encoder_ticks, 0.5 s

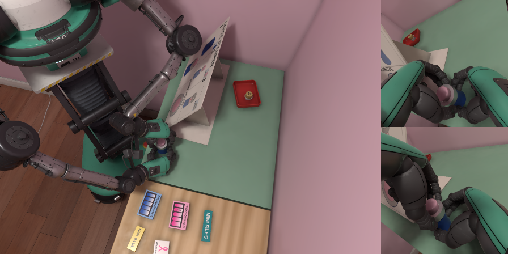R joints 71 6 -137 55 -152 -40 -72, 371 104 19, -62 51 -60, 63 77 0, 31, tips 15 23 124, 24 69 125, 6 69 125, -10 43 56, -22 41 51. L joints 49 27 -86 101 29 -113 144, 366 109 59, 0 -1 -100, -32 -95 1, 42, tips 15 -16 124, 24 -73 125, 6 -73 125, -10 -40 65, -21 -39 60. Torso joints 358. Base. Camera 724 -54 939, -35 29 -89, 62 79 2
2853,2115,491,2673,323,1593,1229,31,15,23,124,24,69,125,6,69,125,-10,43,56,-22,41,51,2601,2350,1070,3202,2376,760,3692,42,15,-16,124,24,-73,125,6,-73,125,-10,-40,65,-21,-39,60,358,0,0,2048

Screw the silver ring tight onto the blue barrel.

2849,2113,489,2668,322,1592,1231,16,18,52,115,22,53,120,6,56,121,-10,43,56,-21,40,52,2677,2459,937,3332,2274,951,3454,22,16,-35,121,23,-65,124,6,-63,123,-9,-40,63,-21,-39,58,359,0,0,2048
